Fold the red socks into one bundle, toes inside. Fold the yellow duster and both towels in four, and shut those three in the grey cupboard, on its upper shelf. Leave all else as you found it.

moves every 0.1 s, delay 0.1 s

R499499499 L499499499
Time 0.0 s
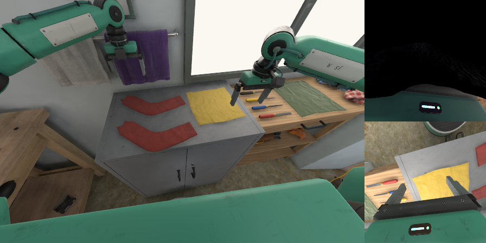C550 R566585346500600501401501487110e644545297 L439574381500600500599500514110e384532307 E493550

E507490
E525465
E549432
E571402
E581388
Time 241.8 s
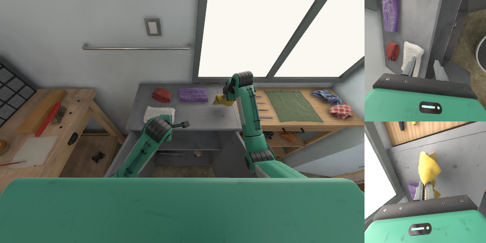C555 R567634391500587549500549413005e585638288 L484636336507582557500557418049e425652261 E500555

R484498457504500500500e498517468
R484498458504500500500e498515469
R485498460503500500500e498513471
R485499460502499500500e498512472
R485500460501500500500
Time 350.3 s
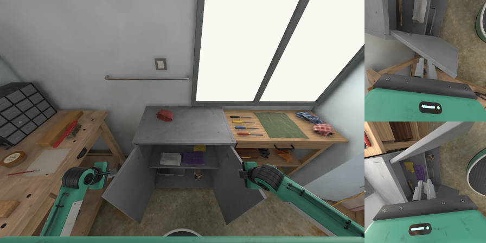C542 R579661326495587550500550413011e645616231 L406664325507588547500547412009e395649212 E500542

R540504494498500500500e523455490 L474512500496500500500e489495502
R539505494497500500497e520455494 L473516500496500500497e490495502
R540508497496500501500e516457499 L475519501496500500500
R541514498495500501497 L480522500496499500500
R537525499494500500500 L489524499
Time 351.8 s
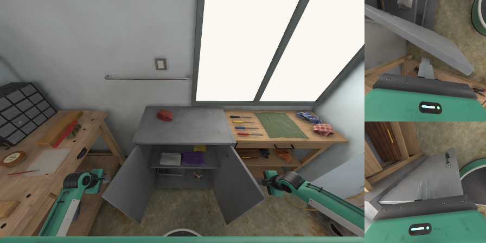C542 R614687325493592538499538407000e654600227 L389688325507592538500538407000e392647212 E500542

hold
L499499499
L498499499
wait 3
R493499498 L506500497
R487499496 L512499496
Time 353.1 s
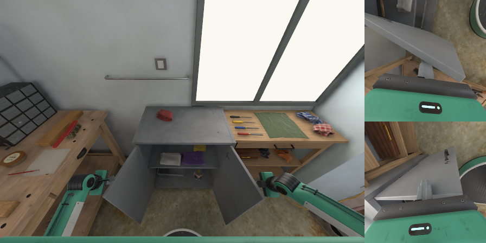C542 R607687323493592537499537407000e652603226 L396688323507592538500538407000e395648210 E500542

R482499495 L516500496e511504497
R480499495 L520499496e511504497
R476499496501500500500 L522499496e512505497
R473499496 L525500496501500500500
R470499497e485524499 L528499497
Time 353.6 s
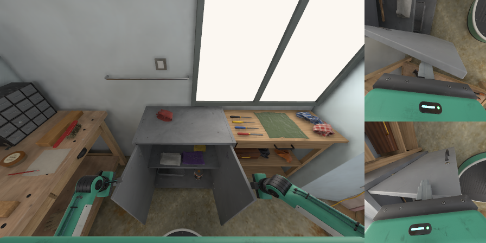C542 R595687321493592538499538408000e648612225 L408688321507592538499538408000e402650208 E500542

R468499499e482527501 L531499499
R466499500501499500500e481527504 L533499501
R465499502 L533500502
R465499504 L533500504
R465499506 L533499506501500500500e521507508
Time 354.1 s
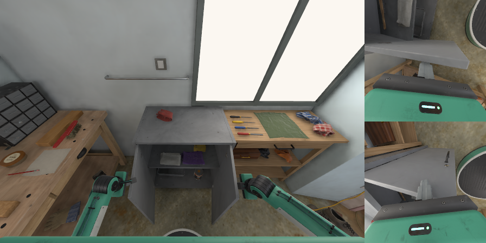C542 R579687321493592539500539408000e640623226 L424688322507592538499539408000e409653210 E500542

R466499508501500500500 L532499508e522508510
R467499510 L532499509e521507512
R467499511 L532499511e520507514
R468499513 L530499513501500499500e519506516
R469499515501500500500 L530500514e519506517
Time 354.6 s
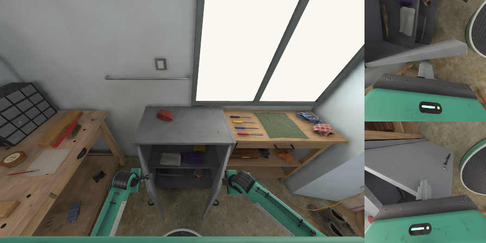C542 R561688327493592540499540408000e626637233 L442688328506592539499539408000e421657216 E500542

R470499517 L529499516e519506520
R471499518 L528499518e519505521
R472499520 L527499520501501500500e519503522
R474499522501500500500 L526499521
R475499523 L524499522
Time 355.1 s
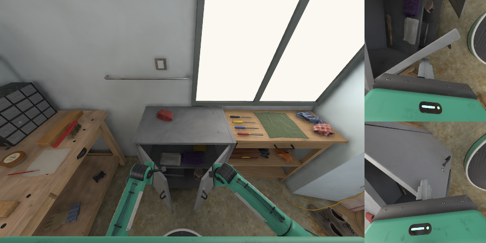C542 R545688337493591540499540408000e612647244 L457688338507591540499541409000e431660226 E500542

R476499524 L523499523
R478499524 L521499524501500500500
R480499524501500500500 L519499524
R482498525 L516499524
R484499525 L515498523501500499500
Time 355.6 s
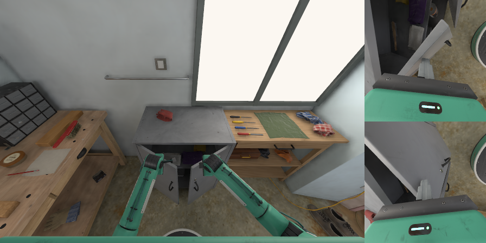C542 R533688351493591541499541409000e599650257 L469689351507591541499541409000e439660240 E500542

R487499523 L513499522e513497522
R489499521501500500500 L511499521
R491499519 L509498520
R493499518 L508498517
R494499516 L506499516501500500500
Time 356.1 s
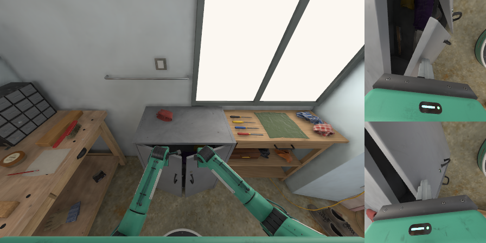C542 R527688363494591542499542409000e590650268 L475688363507591541499542409000e445658252 E500542

R494498516 L505499515
R495499513 L504499512
R497498509 L503498509
R499499504 L501499504
hold
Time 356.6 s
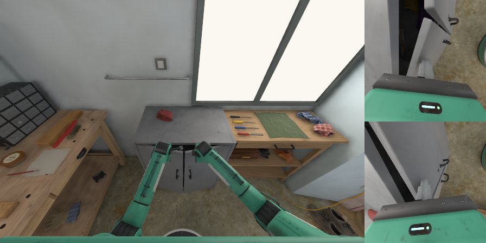C542 R525687370493591542499542409000e586648274 L477688370507590542499542409000e447656259 E500542

hold
hold
hold
hold
hold
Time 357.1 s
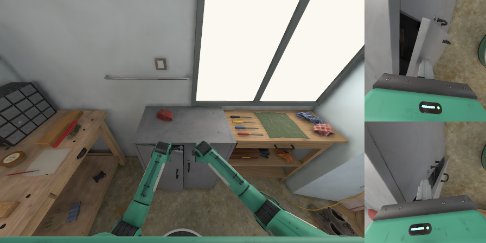C542 R525687370493591542499542409000e586648274 L477688370507590542499542409000e447656259 E500542

R499499503 L501499503
R497499508 L502499508
R497499511 L502499511
R497499512 L502499512
R497499512 L503498512
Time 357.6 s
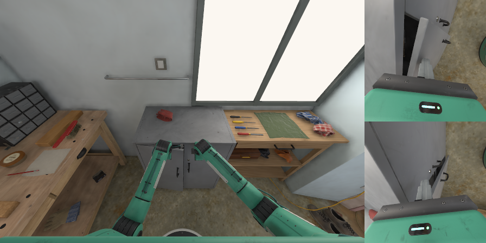C542 R524688374493591542499542409000e584648277 L478688374507590542499542409000e447655262 E500542

R497498512 L503499511
R499499510 L502499511
R499499510 L501499510
R499499509 L500498509
R499499507 L500499507
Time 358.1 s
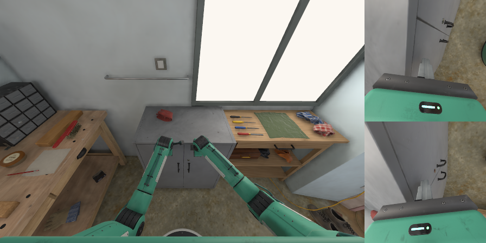C542 R523687380493591542499542409000e581646281 L479688380507590542499542409000e448653268 E500542

R499499505 L500499505
R499498505 L500499504e505497506
R500498504 L500499503
R500499502 L501499502
L500499503
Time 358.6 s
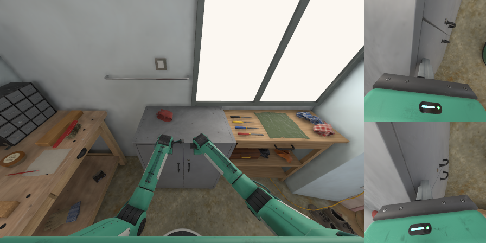C542 R523687384493591542499542409000e580644284 L479688383507591542499542409000e450652271 E500542

hold
hold
hold
R500498488 L501497491
R499496475501500500509 L501496478501500500510
R500493464e510511476 L499494464501500500509
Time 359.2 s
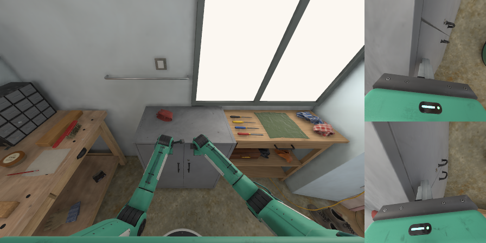C542 R523687380493591542499542409000e581645282 L480688380507591542500542409000e450652269 E500542

R502489458500500500529e512511474 L496489458501500500529
R506487457 L491487457
R510486460500500500528 L487486460500500500540
R517485463 L482485463500500500540
R523482464499500500528 L476483465499500500540e487505472
